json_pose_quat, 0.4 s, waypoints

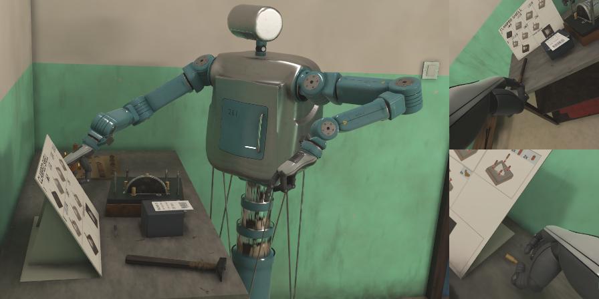R 634 -280 913, 12 22 -97, 88 -48 0, 12, tips 18 28 106, 18 66 107, 7 44 74. L 379 359 988, 0 0 -100, -95 30 0, 0, tips 33 -78 95, 29 -110 121, 5 -40 64. Base. Camera 1723 1170 1535, -76 -59 -26, -63 78 6
{"right": {"position": [0.634, -0.280, 0.913], "rotation": [0.064, -0.855, -0.504, -0.107], "gripper": 0.012, "thumb": [0.018, 0.028, 0.106], "index": [0.018, 0.066, 0.107], "middle": [0.007, 0.044, 0.074]}, "left": {"position": [0.379, 0.359, 0.988], "rotation": [0.000, -0.591, 0.807, -0.001], "gripper": 0.000, "thumb": [0.033, -0.078, 0.095], "index": [0.029, -0.110, 0.121], "middle": [0.005, -0.040, 0.064]}, "base": [0.000, 0.000, 0.000]}

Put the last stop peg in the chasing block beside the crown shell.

{"right": {"position": [0.673, -0.274, 0.865], "rotation": [0.061, -0.855, -0.504, -0.108], "middle": [0.007, 0.044, 0.075]}}
